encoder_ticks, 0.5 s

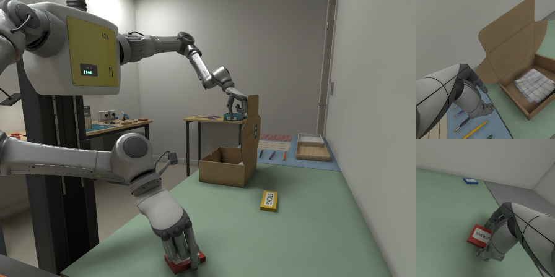R joints 21 47 -52 99 6 -63 103, 627 -315 18, 15 20 -97, 80 -59 0, 36, tips 13 15 134, 17 86 136, 6 47 81, -11 43 71. L joints 75 98 -112 122 38 -17 70, 542 424 223, -2 -14 -99, -98 18 0, 16, tips 15 -28 134, 16 -74 135, 7 -47 80, -11 -43 71. Torso joints 810. Base. Camera 828 -715 344, -35 92 -19, 94 35 0
2290,2586,1458,3172,2120,1329,3220,36,13,15,134,17,86,136,6,47,81,-11,43,71,2904,3160,774,3438,2486,1851,2842,16,15,-28,134,16,-74,135,7,-47,80,-11,-43,71,810,0,0,2048

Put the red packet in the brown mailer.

2290,2586,1458,3172,2120,1329,3220,29,13,17,134,16,80,135,6,47,80,-11,43,71,2904,3160,774,3438,2486,1851,2842,17,14,-28,134,16,-74,135,7,-47,80,-11,-44,71,810,0,0,2048
